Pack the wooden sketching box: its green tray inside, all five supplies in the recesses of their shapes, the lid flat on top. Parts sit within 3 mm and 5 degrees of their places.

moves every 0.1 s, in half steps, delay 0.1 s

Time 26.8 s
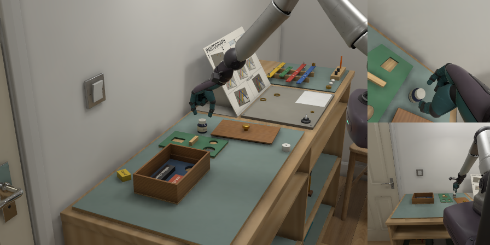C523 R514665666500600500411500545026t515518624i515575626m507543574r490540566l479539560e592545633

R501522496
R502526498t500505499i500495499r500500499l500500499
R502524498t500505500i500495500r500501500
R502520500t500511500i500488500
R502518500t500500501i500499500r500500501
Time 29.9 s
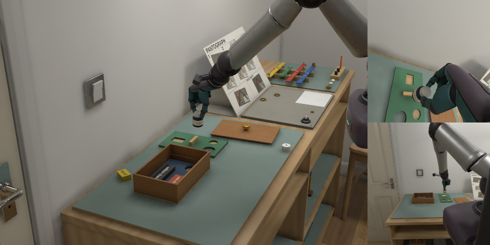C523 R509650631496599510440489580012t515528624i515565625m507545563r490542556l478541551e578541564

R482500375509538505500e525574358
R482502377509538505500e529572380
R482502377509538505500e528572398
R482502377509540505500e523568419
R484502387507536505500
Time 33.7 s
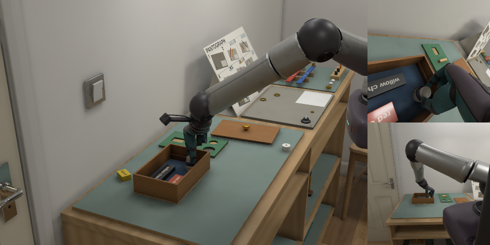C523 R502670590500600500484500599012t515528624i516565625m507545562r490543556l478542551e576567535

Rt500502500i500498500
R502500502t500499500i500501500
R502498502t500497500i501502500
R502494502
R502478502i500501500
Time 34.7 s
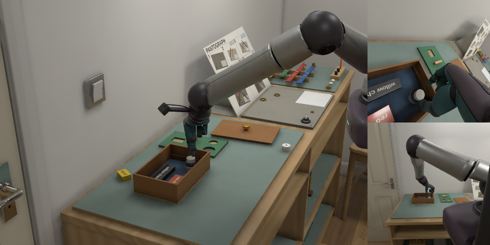C523 R502661591500600500489500599021t514521624i515571625m507544568r490541559l478541554e578562536

R508482562500526500500m500500503r500498503
R508498576500526500500t500495500i500505500m500500502r500499503
R510510586500526500500t500496500l501500502
R508514588500526500500t500495500i500505500m500500501
R509516590500526500500t500496500r500501501
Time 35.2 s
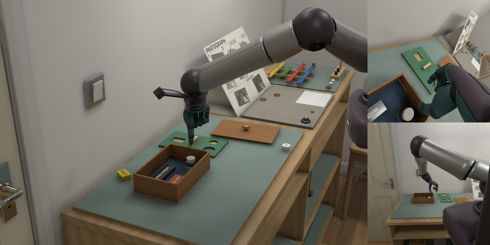C523 R503657604500600500509500600032t515515624i515579625m506543574r490539564l479539559e574562542

R509516590500526500500t500495500i500505500r500501501
R510520587500526500500t500496500r500501501
R510524586500526502500t500495500i500505500
R509530582500526502500t500496500
R509536580502526500500t500495500i500504500
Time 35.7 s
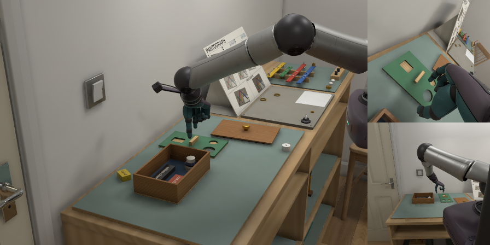C523 R504661623500600500528500596041t515508624i515586625m506543574r490540566l479539560e565568553

R508540572500524500500i500503500
R508540562500520500500
R506526539500514502500
R505512519
hold
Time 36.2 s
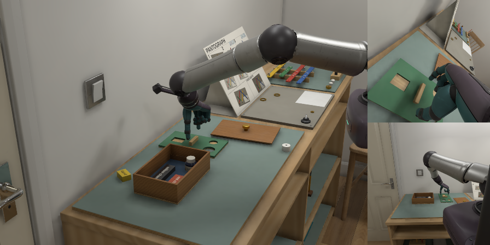C523 R505670638500600500544500590048t515503624i515590625m506543574r490540566l479539560e559577564

R502498502500500500500
hold
hold
R502512500t500502500i500498500
R502524498t500501500
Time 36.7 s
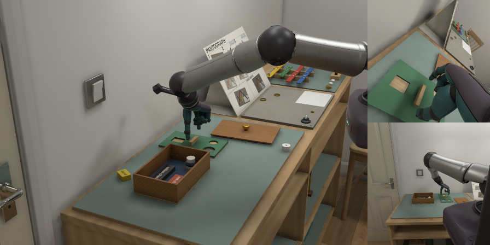C523 R505670638500600500545500589048t515503624i515590625m506543574r490540566l479539560e559577565

R502530500t500505500i500494500m500500499l500500499
R502526500t500505500i500494500m500501500
R502520502t500512500i500489500
R502518500t500510500i500495500m500500501
R502512502t500504500i500500501
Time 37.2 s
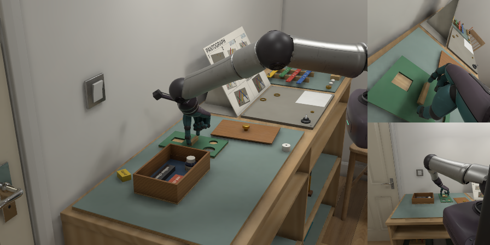C523 R505675638500600500545500589038t515510624i515582625m506544574r490540566l479539559e558581565

Rt501500500i500496500
R502502502t501504500i501490499m500500498r500500498l500500499
Rt501510499i502485498m500500497r500500497l501500497
Rt500512499m500500497r500500497
R502496500t500514498i501487498m500500497r500500497l501501497
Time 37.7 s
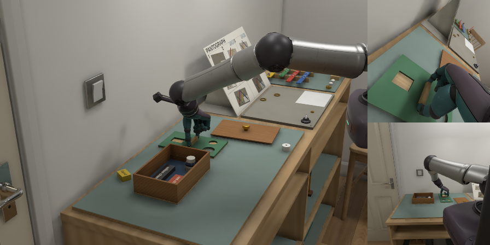C523 R505677638500600500545500589034t515512624i515579625m506544573r490540564l479539558e557582565

R502480498500496500500m500500497r500500497
R501462494500490500500m500500497r500500497l500500498
R498442486502478500500m500500497r500500497l500500498
R497432480502466500500
R494426475504458499500m500500497r500501498l500501498
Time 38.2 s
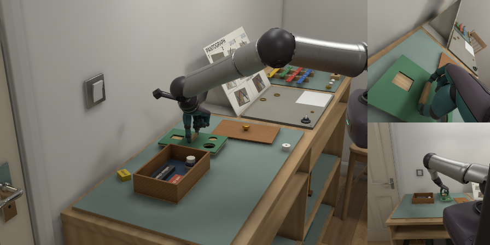C523 R505672637500600500540500592034t515513624i515579625m506544568r490540559l479540554e559578563

R493428471502456500500
R495434466504456499500t501514499m500500497r500501498l500501498
R492442463504456499500
R491454455504454499500
R487464447502454498500m500501499r499502499l500501500
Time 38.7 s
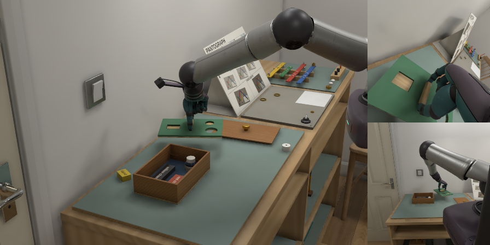C523 R503657630500600503508497600034t515513624i515579625m506544564r490541557l478541551e567563555

R486474439502454498500
R483482434502456500500
R482490430502456500500
R482496426502454500500
R482500426502454500500
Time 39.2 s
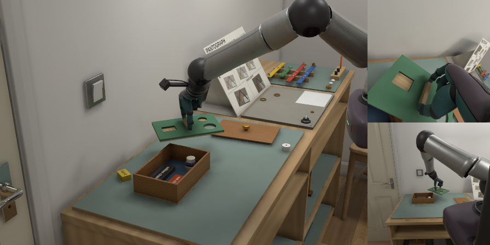C523 R499652616500600505473495596034t515513624i515579625m506545563r490543556l478542551e574555549

R482500424502454500500
R482500424502456500500
R482500424502456500500
R482500426502456500500
R480498424502454500500
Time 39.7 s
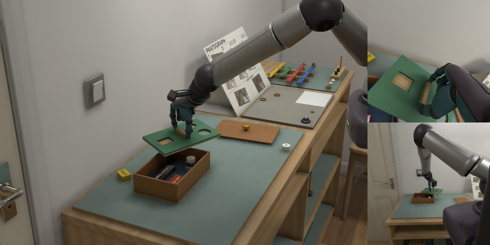C523 R495652599499600506442494581034t515513624i515579625m506545563r490543556l478542551e579551544

R482500426502454500500
R482500426502456500500
R485500434502460500500
R487498445502466500500
R493498467
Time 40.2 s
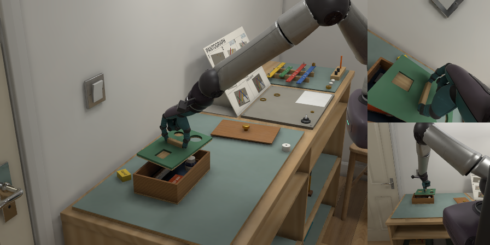C523 R490653583497600508418493557034t515513624i515579625m506545563r490543556l478542551e582548544

hold
hold
hold
hold
hold
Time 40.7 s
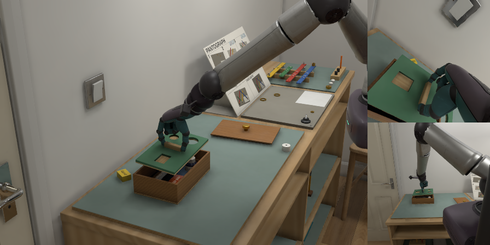C523 R489653578497600508413493549034t515513624i515579625m506545563r490543556l478542551e582547545

R502498502500498500500
R505498503
hold
hold
hold
R500508502500502500500
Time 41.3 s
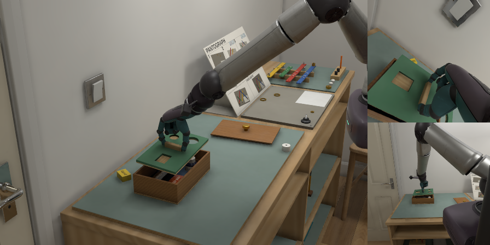C523 R489653578497600508413493549034t515513624i515579625m506545563r490543556l478542551e582547545

R501520504
R501526504
R501526504
R502524502
R502520502
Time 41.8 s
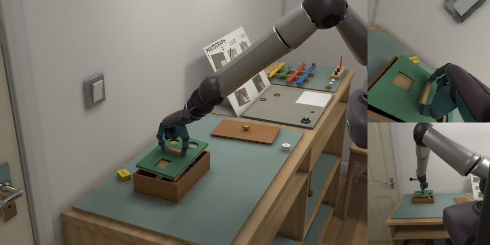C523 R489657579497600508413493549034t515513624i515579625m506545563r490543556l478542551e581550544

R502514498498498502500
R501504494498494502500
R501500492498490502500
R503500491498488500500
R503504495494494501500
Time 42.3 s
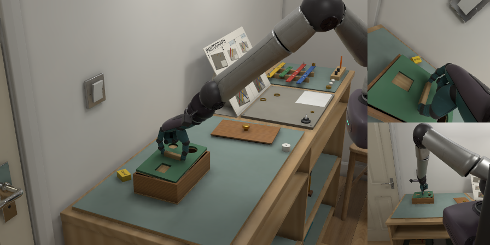C523 R488660578496600507412493546034t515513624i515579625m506545563r490543556l478542551e579551544

R504510499490500502500
R501516504487504496500
R499520504489504492500
R499514504492502491500
R500506502
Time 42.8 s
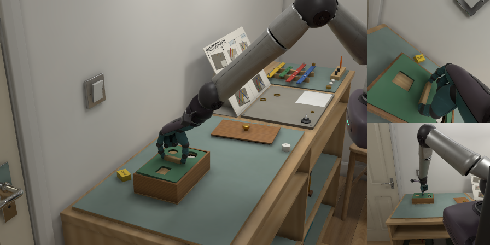C523 R488663578499600500412499547034t514513624i515579625m506545563r490543556l478542551e577550550

hold
hold
R502510502
R501524504
R501528504
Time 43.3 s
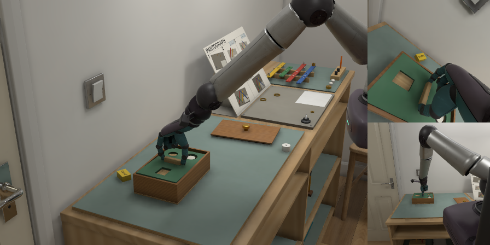C523 R488665578500600500412500547034t514513624i515579625m506545563r490543556l478542551e575550552

R501524504t502510499i501490499
R503514504t500503500i500497500
Rt500499500i500501500
Rt499497500i500503500
R502494502t499497500i500503500
R502480502
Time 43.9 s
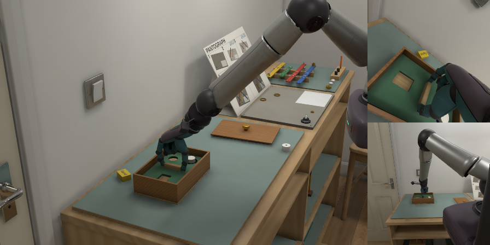C523 R488669578500600500411500546037t515511625i515581625m506545563r490543556l478542551e573554552

R502464502500498500500t500500499m500499503r500499502l500499502
R500448502500486500500t500501500m500499507r500499504l500499503
R496444503500474500500t501501500i500499500m500499511r500498510l501497508
R487448506500464500500t501502500m500500506r500499505l501499504
R475460506500458500500t500501500m500500504r500499505l501499504
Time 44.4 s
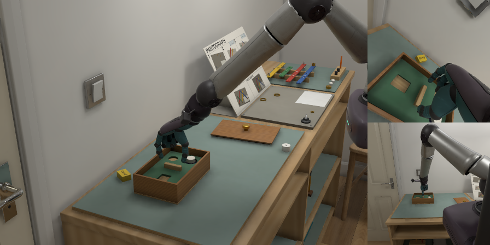C523 R488662578500600500408500540038t514510624i515582625m506543570r490541561l478540555e576547557

R457478507500456500500t501505500i501495500m500500501r500500501
R445492509498456500500t500501500i500499500m500500501r500500502
R435506513498456500500t500505500i500495500
R429512514498456500500t499500500i500499500
R427518514498458502500t500501500i500501500
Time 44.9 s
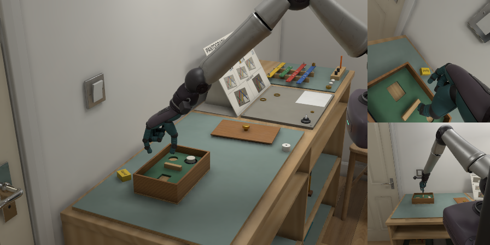C523 R478658579501600500400501509033t515514624i515579625m506543574r490540566l479539559e571546582

R427522514498458502500i500501500
R431528513498458502500
R433532513498456500500t500501500
R437538514498456500500t500505500i500495500m500500499r500500499
R441542514500458502500t500501500i500499500m500500501r500499500
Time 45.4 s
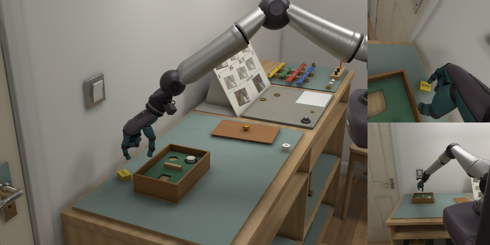C523 R461663582501600500403501476032t515515624i515579625m506543574r490540566l479539559e563566606

R451542512500462502500t500505500i500496500m500500499r500500499
R463536508500470502500t500499500i500501500m500500501r500500501
R479524506498480500500
Ri500502500
hold
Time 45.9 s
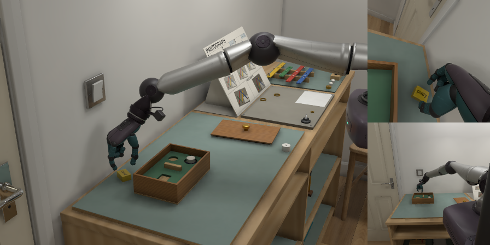C523 R451671584501600500413501451028t515517624i515576625m506543574r490540566l479539559e557593608

R504498499500500502500
hold
R504498501
hold
R502498502t500501500i500499500
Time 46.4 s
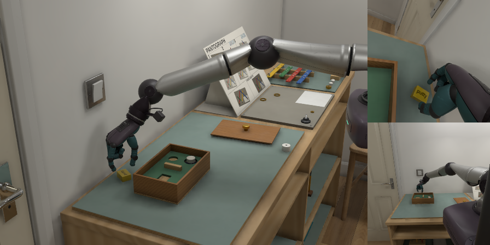C523 R450672584500600500413500450029t515516624i515577625m506543575r490540566l479539559e557594608

R502508502t500506500i500495500m500500499r500500499
R502520502t500503500i500497500m500500499r500500499
R504524501t500505500i500496500
R504522501t500504500i500496500m500500501r500500501
R504516501t500502500m500500501
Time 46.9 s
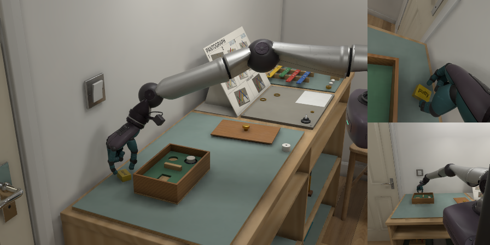C523 R450675584500600500413500450022t515521624i515573625m506543574r490540566l479539559e557596607

R502514502t500505499i500495499m500500499r500500499l500500499
R502508502t500504500i500496500m500501500r500500499l500500501
Rt500504500i500496500r500501500l500500501
Rt500499500i500501500m500500501r500500501
Rt500503499i500497499m500500499r500500499l501500499
Rt501507498i501493498m500500497r500500497l501500497
R504496501
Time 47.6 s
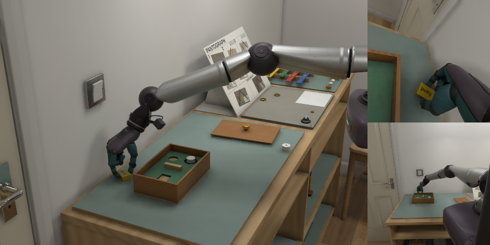C523 R450678584500600500413500450016t515525624i515568625m506544574r490540566l479539560e557598607

R504476501t501507499i501493499m500500497r500500497l501500497
R502450502t500507499m500500497r500500497
R502414502m500500497l501500498
R506394497500502500500t500508498i500492498m500500497r500500497l500500498
R517406491502512502500
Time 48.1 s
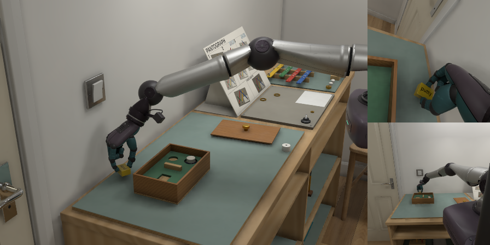C523 R450671584500600500413500450015t515526624i516567625m507544569r490540561l479539555e557593608

R531438481503524506500i501492498m500500497r500501497l500500498
R544472475505534507500
R550488472506540509500m500500497r500501498l500501498
R554496469506544509500
R554498471506544509500
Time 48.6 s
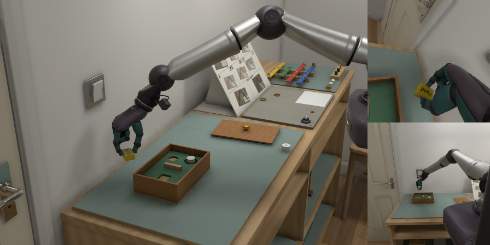C523 R456658580496600503406497467014t515526624i515567625m507544565r490541558l479540553e562569606

R552498471506544509500m500501499r499501499l500501499
R550496472506544509500
R550494472506546509500
R550492472506546509500r500502499l500501500
R548492472508546509500
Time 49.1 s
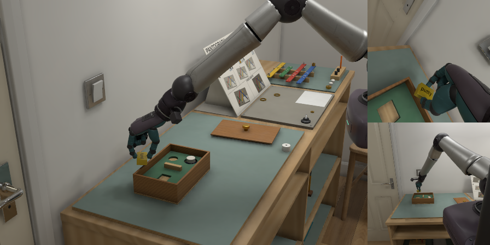C523 R467659573491599509400491499015t515526624i515567625m507545563r490542556l478541551e567552574

R548492470508544511500
R547494468508544511500
R547494468508544511500
R544496471508540509500
R539498475505534507500e544542420
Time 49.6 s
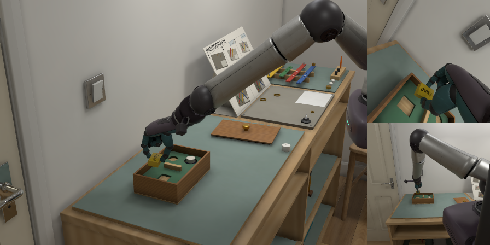C523 R477657567488598517407483532015t515526624i515567625m507545563r490543556l478542551e580558537

R526500486
R513500494502510502500
hold
hold
hold
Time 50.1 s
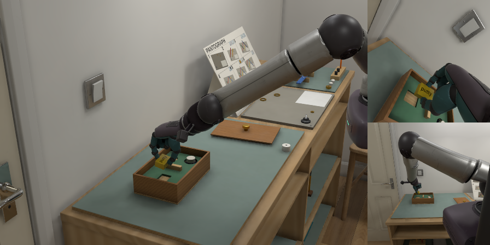C523 R482657564487597521413479545015t515526624i515567625m507545563r490543556l478542551e586563526

R504518501
R505536503498502502500
R505548503
R502544502
R502532502
